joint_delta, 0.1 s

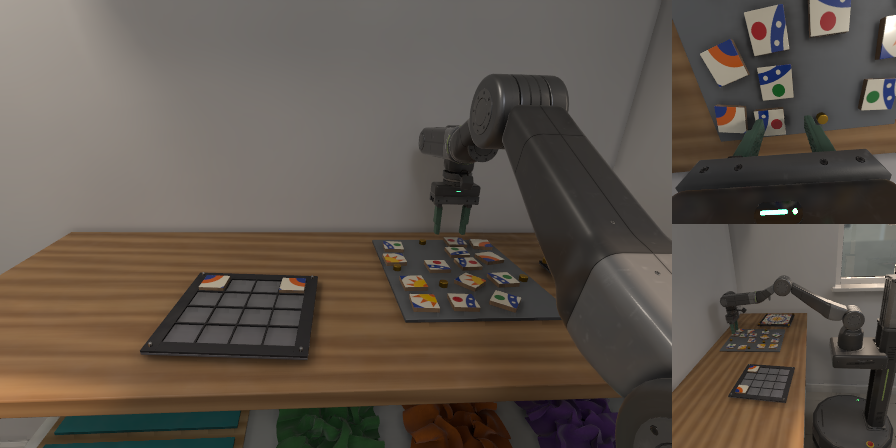R joints 1 71 25 0 85 0, 803 -84 55, -1 0 -100, 3 100 0, 56. Torso joints 456. Base. Camera -71 276 387, 94 -7 -34, -6 -100 3

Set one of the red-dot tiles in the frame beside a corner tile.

R517525465499505478500
